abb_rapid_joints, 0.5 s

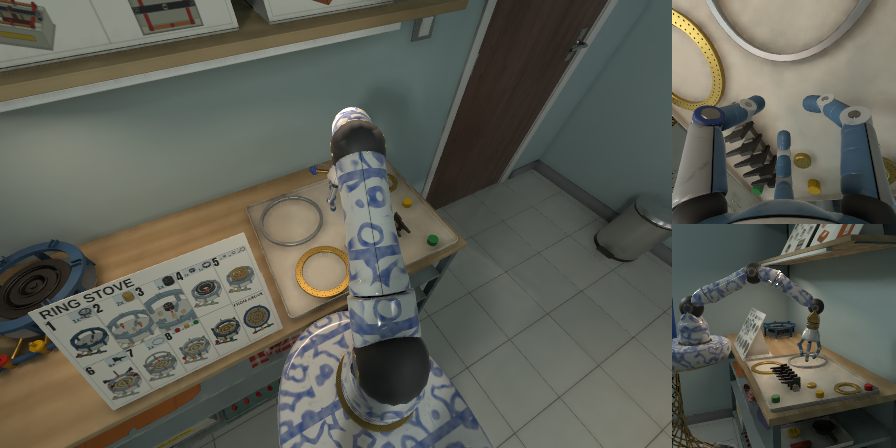R joints 18 58 -8 68 15 65 28, 577 -185 889, -10 16 -98, 51 -84 -19, 50, tips 0 -33 147, 29 16 147, -28 16 146. Torso joints 582. Base. Camera 7 117 1600, 55 -28 -79, -46 -89 0
MoveAbsJ [18.1,57.6,-8.3,68.1,14.7,64.6,28.1], vmax, fine, tool0;
g_MoveTo 49.7;
Set_thumb [0.0,-33.0,146.7];
Set_index [28.6,16.3,146.6];
Set_middle [-28.4,16.3,146.5];
Set_torso [582.3];
Set_base [0.0,0.0,0.0];

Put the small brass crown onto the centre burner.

MoveAbsJ [25.9,57.6,-10.5,69.9,12.5,57.5,19.2], vmax, fine, tool0;
g_MoveTo 50.2;
Set_thumb [0.0,-33.2,146.8];
Set_index [28.9,16.1,146.3];
Set_middle [-28.7,16.0,146.2];
